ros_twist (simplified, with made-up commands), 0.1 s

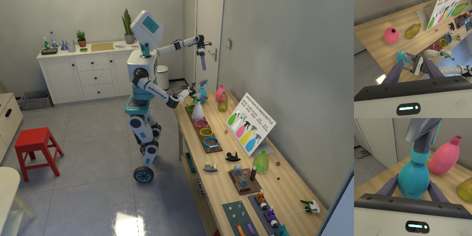R 549 78 55, 53 64 -56, 77 -64 0, 88. L 554 94 322, 17 -47 -86, -12 -88 46, 70. Base. Camera 439 -1979 1239, -5 82 -57, 100 5 -2

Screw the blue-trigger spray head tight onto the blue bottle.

right_twist: {linear: {x: 0.000, y: 0.000, z: 0.000}, angular: {x: 0.00, y: 0.00, z: 0.00}}
right_gripper: {position: 0.082}
left_twist: {linear: {x: 0.006, y: -0.030, z: -0.032}, angular: {x: 0.43, y: 0.37, z: 0.43}}
left_gripper: {position: 0.070}
cmd_vel: {linear: {x: 0.000, y: 0.000}, angular: {z: 0.00}}
